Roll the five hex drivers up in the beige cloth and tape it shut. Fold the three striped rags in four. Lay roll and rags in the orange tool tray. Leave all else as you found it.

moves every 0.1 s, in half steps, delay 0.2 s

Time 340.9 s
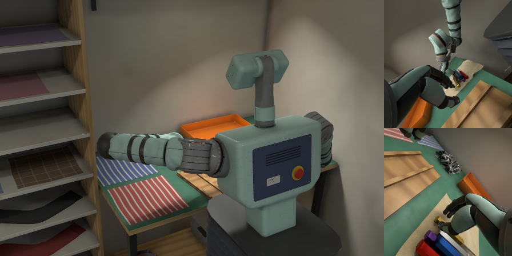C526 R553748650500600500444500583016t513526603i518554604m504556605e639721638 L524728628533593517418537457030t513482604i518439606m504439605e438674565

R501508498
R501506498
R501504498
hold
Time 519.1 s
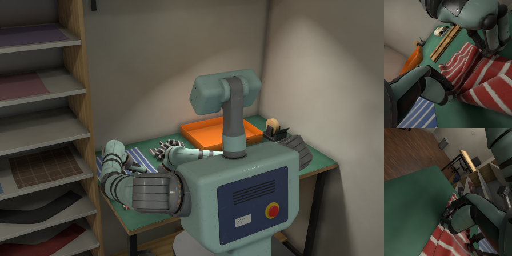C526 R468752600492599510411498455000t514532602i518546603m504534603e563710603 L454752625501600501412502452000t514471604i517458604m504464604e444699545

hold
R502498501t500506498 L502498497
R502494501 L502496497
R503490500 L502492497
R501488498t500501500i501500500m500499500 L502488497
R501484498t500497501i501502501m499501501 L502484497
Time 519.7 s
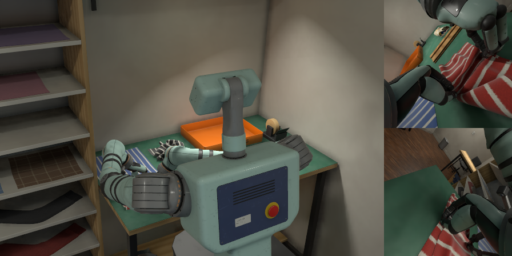C526 R468751601493599510411498455000t514532602i517545603m504535603e563709604 L454751625502600501412502452000t515470604i517458604m504464604e443700544

R502482497 L501482496
R502480497t499499500 L501480496
R502478497t499502500i500499500m500499500 L501476496
R502480497t499500502i500499501m500502501 L502478497
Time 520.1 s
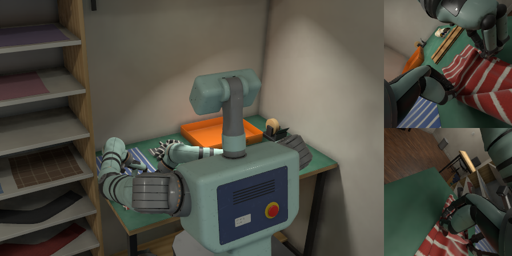C526 R468748601492599510411498455000t514530602i518547604m504535604e564708605 L454748625501600501412502452000t514469603i517457604m504467603e442699544

R501488498m500506501
Rt499501501i500498501m500506501 L502494497
Rt499504501i500497501 L502496497
Ri500496500
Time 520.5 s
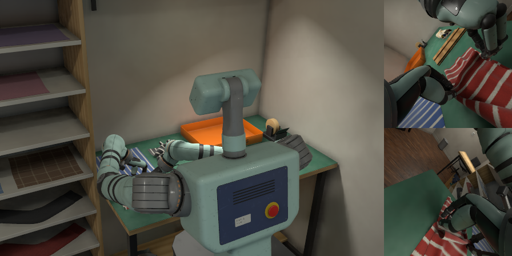C526 R468746600493599510411498455000t513530604i518546605m503540605e564707605 L454745625501600501412502452000t514469603i517457604m504467603e441699543

Rt500505500 L502496497
Rt500504499i500496499m500499500
R501496498t501510496i499493497m500497498
Rt501508497i499493498m500498499
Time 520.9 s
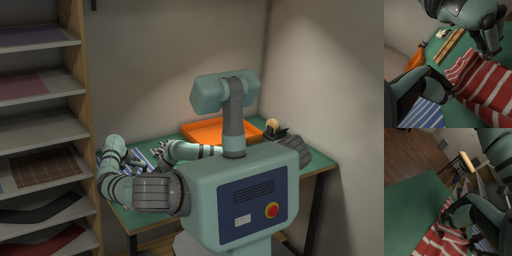C526 R468746600493599510411498455000t513534605i518543606m503541605e564707605 L454745625502600501412502452000t514469603i517457604m504467603e441699543

R501496498t501504498i500498499m500501500
R502494497t501492501i500510502m500508501 L501498498
R502490497t501480501i500518501m499522501 L500500500
R502486497t500478500i500520500m500524501 L500502500
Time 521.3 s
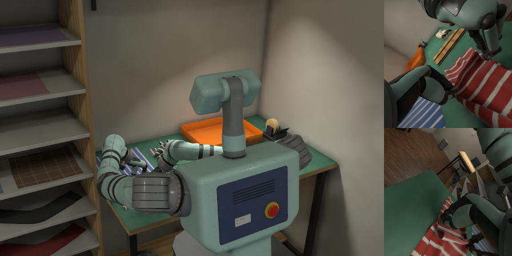C526 R468745600493599510411498455000t512534604i518544606m503543605e564706606 L454746625502600501412502452000t514469603i517457604m504467603e441699543

R502484497i500515499m500516500 L500504500
R502484497i500510499m501508499 L500506500
R502482497t500497500 L500506500
R502480497 L498504499
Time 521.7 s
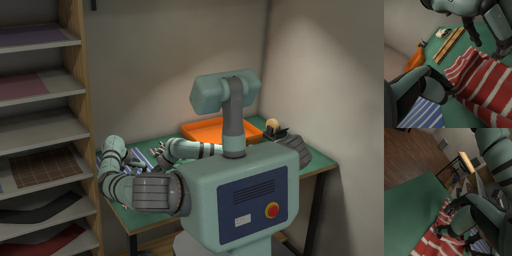C526 R468742600493599510411498455039t512513604i518564606m503565606e564705606 L453747626502600501412502452000t514469603i517457604m504467603e443698545

R503482495 L498504499
R503484495 L500504500
R502486497 L500502500
R501490498 L500500500
